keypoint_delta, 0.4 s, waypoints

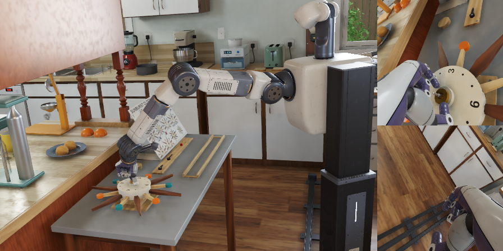R 629 576 2085, 0 100 0, -28 0 96, 27, tips 16 18 107, 16 76 107, 6 44 74, -10 41 66, -22 39 60. L -281 709 1531, 0 100 0, 37 0 -93, 19, tips 19 -23 107, 17 -68 108, 6 -45 62, -10 -43 56, -22 -42 51. Base. Camera 1593, -2 30 95, 100 8 0

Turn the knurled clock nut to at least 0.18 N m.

R501500500498500504500500496t500500500i500500500m500500499r500500500l500500500 L501499497520500514477499489t500500500i500499500m500500500r500500501l501500501 B500500500
